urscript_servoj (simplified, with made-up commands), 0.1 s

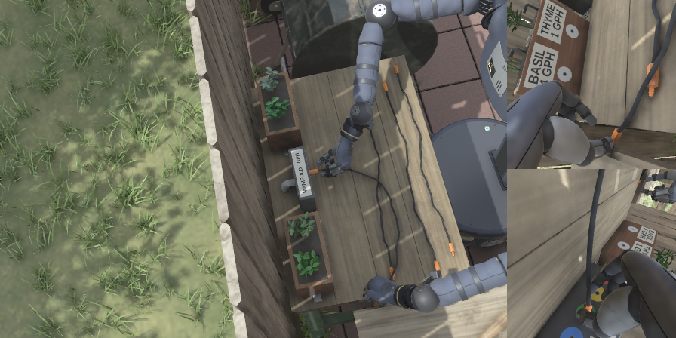R joints 82 13 -105 80 28 -26 -11, 672 82 45, 87 0 -49, -10 98 -18, 11, tips 15 28 125, 15 66 125, 7 43 74, -10 41 66, -21 39 59. L joints 76 69 -89 62 128 -45 -86, 614 518 33, 32 17 -93, -58 81 -5, 13, tips 26 -26 126, 15 -65 125, 6 -44 74, -10 -40 66, -21 -39 59. Torso joints 678. Base. Camera 762 846 1894, 6 -40 -91, -97 18 -15
right: servoj([1.4383, 0.2300, -1.8362, 1.3927, 0.4868, -0.4610, -0.1989])
right: rq_move(225)
right: set_thumb([0.015, 0.028, 0.125])
right: set_index([0.015, 0.066, 0.125])
right: set_middle([0.007, 0.043, 0.074])
right: set_ring([-0.010, 0.041, 0.066])
right: set_little([-0.021, 0.039, 0.059])
left: servoj([1.3196, 1.1992, -1.5474, 1.0904, 2.2258, -0.7822, -1.5081])
left: rq_move(220)
left: set_thumb([0.026, -0.026, 0.126])
left: set_index([0.015, -0.065, 0.125])
left: set_middle([0.006, -0.044, 0.074])
left: set_ring([-0.010, -0.040, 0.066])
left: set_little([-0.021, -0.039, 0.059])
set_torso([0.678])
set_base([0.000, 0.000, 0.0000])

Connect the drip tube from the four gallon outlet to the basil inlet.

right: servoj([1.4389, 0.2324, -1.8345, 1.3987, 0.4842, -0.4652, -0.1974])
right: set_index([0.015, 0.065, 0.125])
right: set_middle([0.006, 0.044, 0.074])
left: servoj([1.3420, 1.2574, -1.5646, 1.2010, 2.1532, -0.7093, -1.4210])
left: rq_move(195)
left: set_thumb([0.037, -0.017, 0.125])
left: set_ring([-0.010, -0.040, 0.065])
set_base([0.000, 0.000, 0.0011])
